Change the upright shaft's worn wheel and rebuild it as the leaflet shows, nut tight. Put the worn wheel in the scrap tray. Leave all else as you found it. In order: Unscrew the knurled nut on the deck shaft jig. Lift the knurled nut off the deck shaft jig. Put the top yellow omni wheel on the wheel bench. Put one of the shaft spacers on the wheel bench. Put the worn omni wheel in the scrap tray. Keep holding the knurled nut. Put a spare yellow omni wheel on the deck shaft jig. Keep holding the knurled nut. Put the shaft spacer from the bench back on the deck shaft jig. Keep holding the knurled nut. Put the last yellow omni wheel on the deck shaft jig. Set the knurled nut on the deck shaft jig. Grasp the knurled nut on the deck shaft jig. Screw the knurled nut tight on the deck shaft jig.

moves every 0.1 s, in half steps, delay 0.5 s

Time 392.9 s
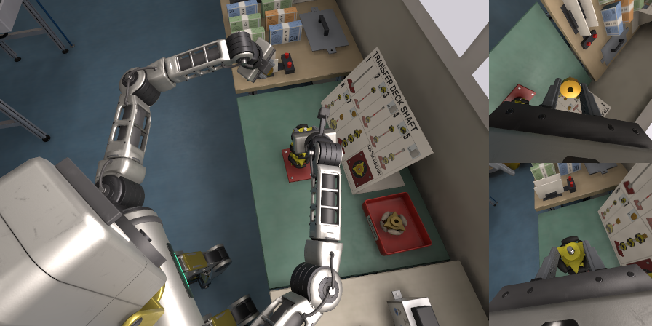C562 R534682370491565575599500512046e528660258 L508666416531584544561446559035e422637379

R521500405498500502506 L541504419473480514500
R523500404 L541504419473480512500
R521500403500498500505 L541506421473482512500
R520502409500498500500 L541516427481488508500
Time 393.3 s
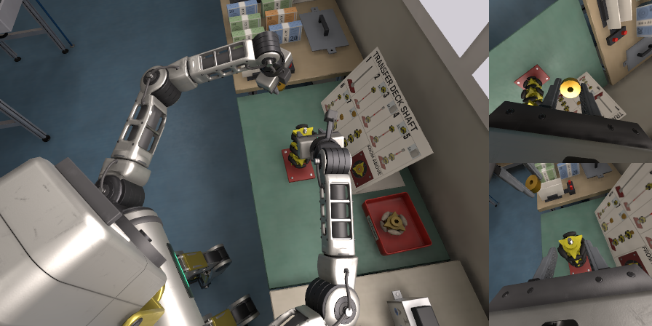C562 R536672359491565576599500512052e535658249 L517667399517594528555467577035e438633376

R517502419 L538528435489494505500
R514502439e503512446 L526534458
R510500461e499512466 L512530483
R504502482 L502520496
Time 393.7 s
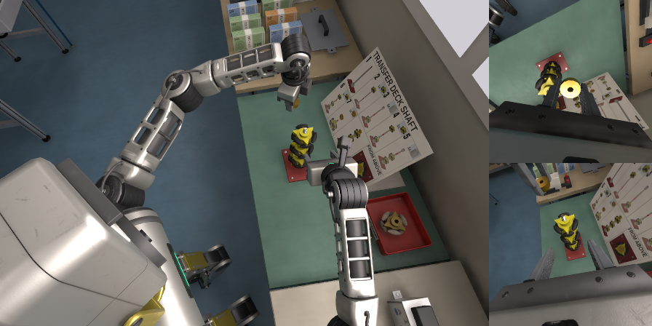C562 R540671339492565575599500511063e543662231 L526668382505599509545489589035e454632368

R501500494500500500503
hold
hold
hold
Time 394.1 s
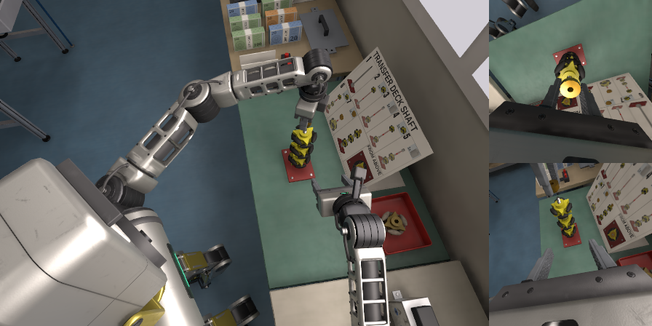C562 R544671322492565575599499512068e545664215 L533673369500600500539500592035e463634362

hold
L500506502
L502514502
L502518502
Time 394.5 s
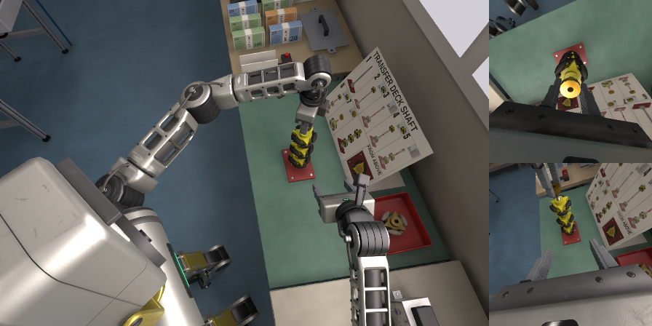C562 R545671320491565576599500512071e545665213 L534676368500600500539500592035e463635362

L500516500
L500518500
L500516500
L500508500
hold
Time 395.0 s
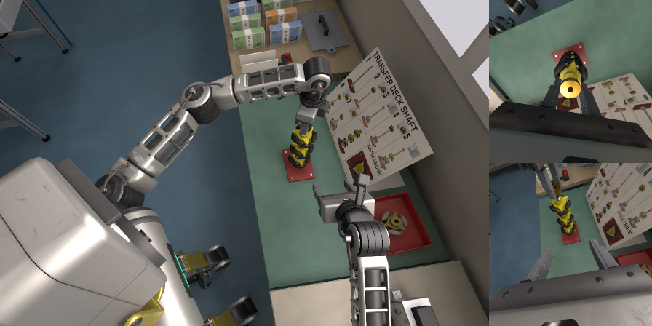C562 R545671320491565575599500512071e545665213 L534677369500600500539500592035e463636363

hold
L500504500500542500500
L500504500500586500500
L500504500500604500500
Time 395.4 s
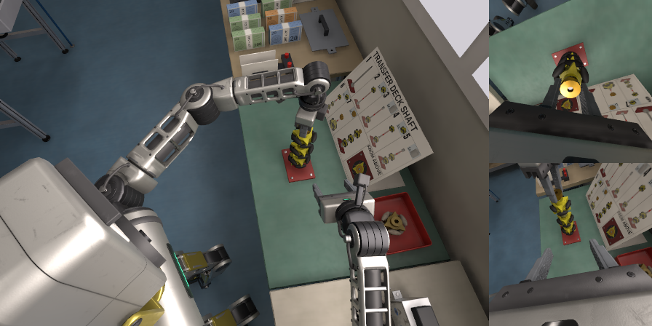C562 R544671320491565575599500512071e545665213 L534680369500600500540500592035e463637363

L500504500500606500500
L500504500500606500500
L500504500500608500500
L500504500500608500500
L500504500500606500500
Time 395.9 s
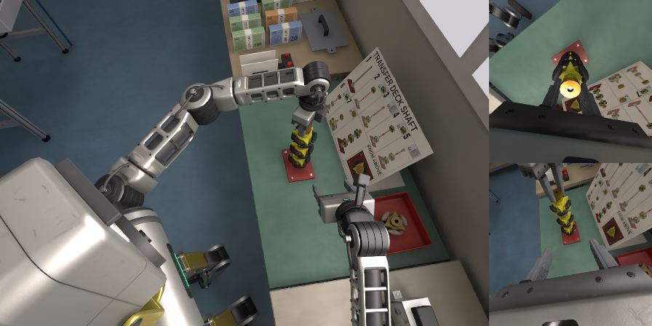C562 R545671320491565575599500512071e545665213 L534680369500600500565500576035e463637363

L500504500500606500500
L498504500500608500500
L498504500500608502500
L498504500500606502500
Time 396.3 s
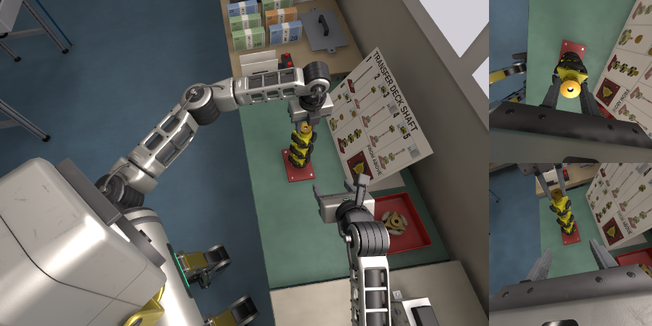C562 R545671320491565575599500512071e545665213 L534680369500600500600500509035e463637363

L498504500500606500500
L498504502500606502500
L498504502500608502500
L498504502500608500500
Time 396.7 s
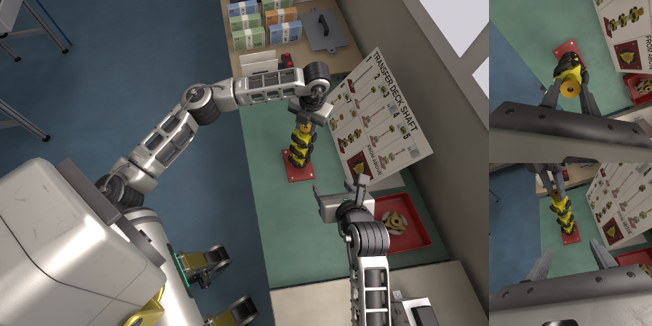C562 R545671320491565575599500512071e545665213 L534680369500600500577500436035e463638363

L498504502500606500500
L498504502500606502500
L498504502500606502500
L498504502500606500500
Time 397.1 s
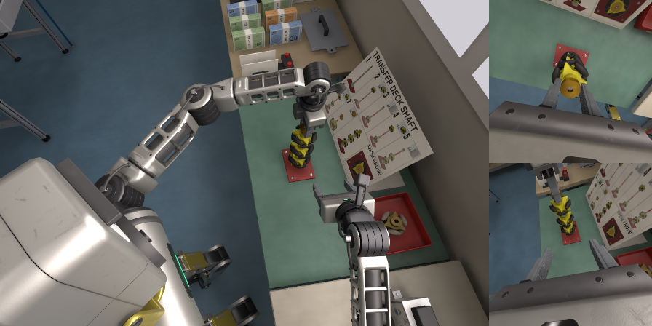C562 R545671320491565575599500512071e545665213 L534681369500600500510500400035e463638363

L498504502500606500500
L500504504502606500500
L500504504502604500500
L500504504500604500500
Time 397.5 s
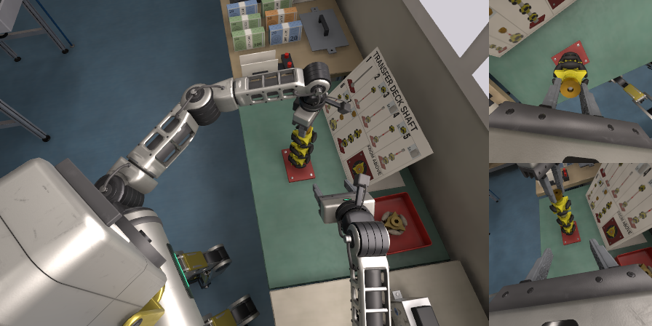C562 R545671320491565575599500512071e545665213 L534681368500600500436500423035e463638363

L500504504500606500500
L500504502500606500500
L500504502500606500500
L500504502500598500510
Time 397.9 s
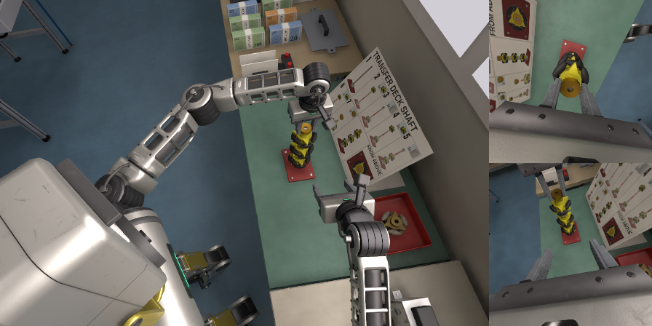C562 R545671320491565575599500512071e545665213 L534681368500600500400500490035e463638363

L500504502500562500508
L500504502500524500500
hold
L500500500500492500500
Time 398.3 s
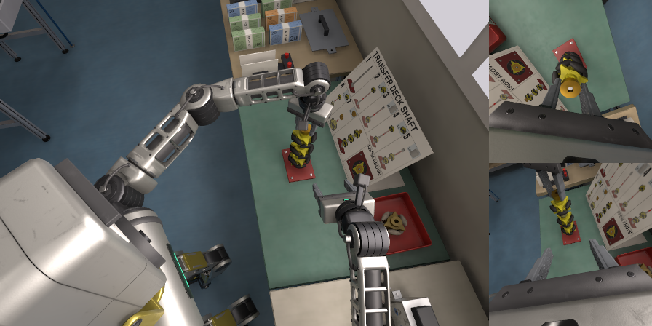C562 R544671320491565575599500512071e545665213 L534681368500600500422500563035e463638363

L502500500500454500500
L502500500500414500500
L500500500500396500500
L500500500500392500500
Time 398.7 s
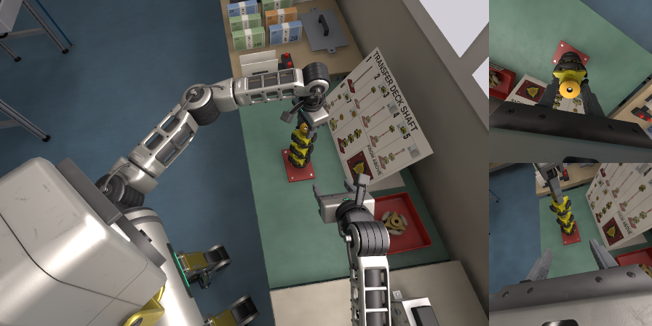C562 R545671320491565575599500512071e545665213 L534681369500600500459500591043e463638363

L500500500500390500500
L500500500502390500500
L500500500502392500500
L500498500500392500500
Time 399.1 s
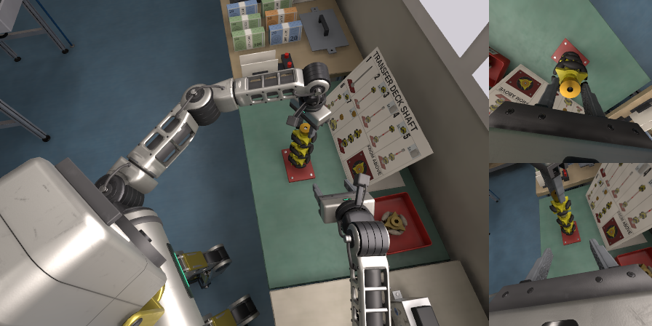C562 R545671320491565575599500512071e545665213 L534681369500600500433500574043e463638363

L500498500500390500500
L500500500500390500500
L500500500500390498500
L500500500500392498500
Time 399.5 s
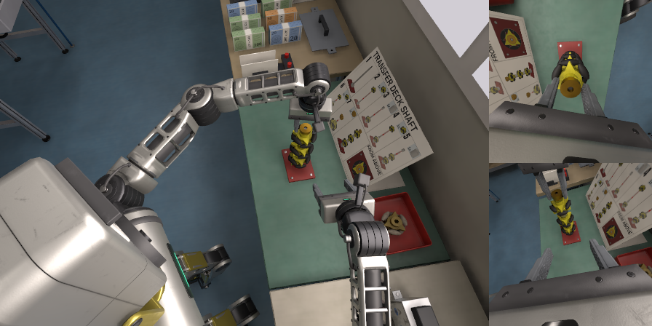C562 R545671320491565575599500512071e545665213 L534681369500600500400500502043e463638363

L500500500500392500500
L500500500500390500500
L500500500500390500500
L498500500500392500500e496492502
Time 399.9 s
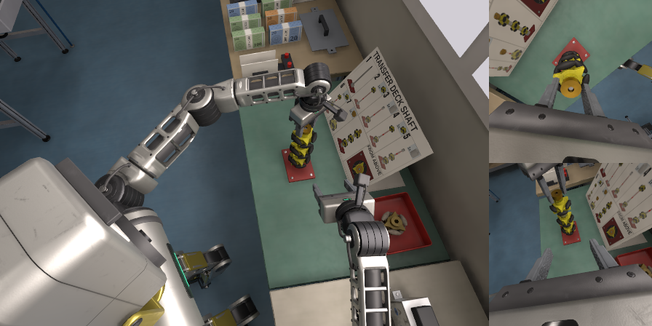C562 R545671320491565575599500512071e545665213 L534681369499600500429500429043e463638363

L500500500500392500500
L500498500500390500500
L500500498500390500500
L500500500500390500500
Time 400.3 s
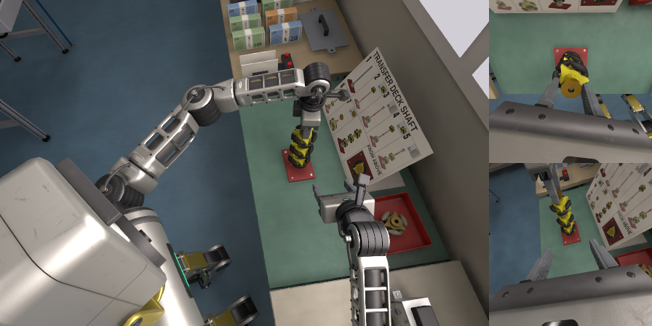C562 R545671320491565575599500512071e545665213 L534681369500600500502500400043e463638363

L500500500500392500500
L500500500500392500500
L500500500500390500500
L500500500500390500500
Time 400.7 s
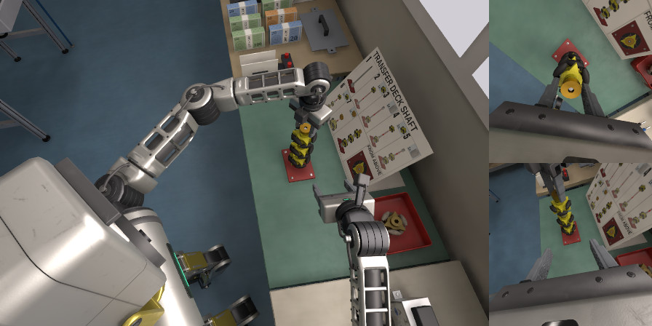C562 R545671320491565575599500512071e545665213 L534681369500600500574500432043e463637363

L500500500500392500500
L500500500500398500500
L500500500500436500500
L500500500500476500500
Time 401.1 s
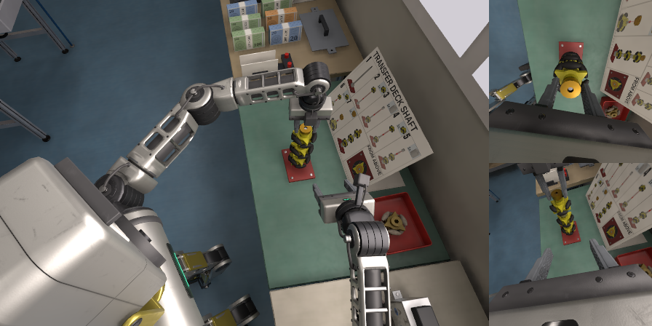C562 R545671320491565575599500512071e545665213 L534681369500600500600500506043e463637363

hold
L500500500500500500482
hold
hold
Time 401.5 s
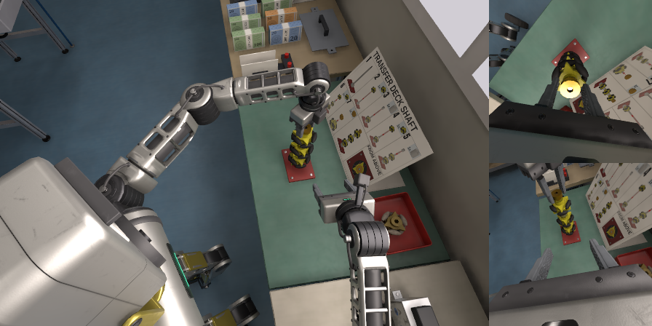C562 R545671320491565575599500512071e545665213 L534681369500600500566500575043e463637363

hold
hold
L500500500500502500490
hold
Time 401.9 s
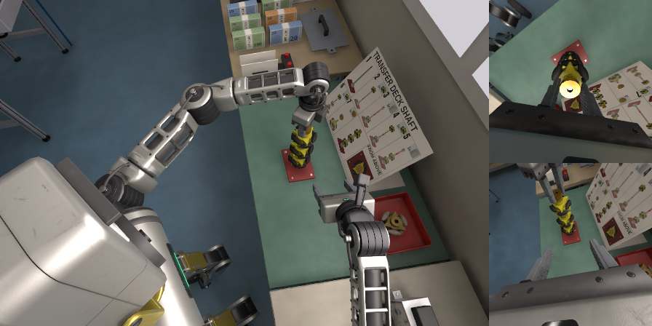C562 R545671320491565575599500512071e545665213 L534681369500600500557500582033e463638363

L500500500500500500500
hold
L500500500500508500500
L500500500500544500500
L500500500500584500500
L500500500500606500500
L500500500500610500500
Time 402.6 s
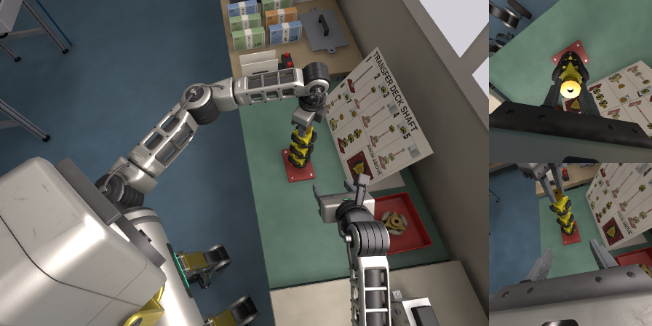C562 R545671320491565575599500512071e545665213 L534681369500600500558500582033e463638363

L500500500500610500500
L500500500500608500500
L500500500500608500500
L500500500500610500500
